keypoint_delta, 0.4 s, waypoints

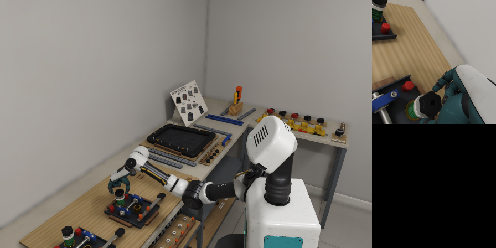R -303 875 1112, 0 100 0, -100 0 -3, 33, tips 15 13 124, 15 80 125, 7 43 70, -10 41 61, -21 40 56. Base. Camera 1773, 1 42 91, 100 -2 0

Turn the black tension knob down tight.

R506498500506499501497500501t500499500i500501500m500501503r500500503l500500503 B500500500
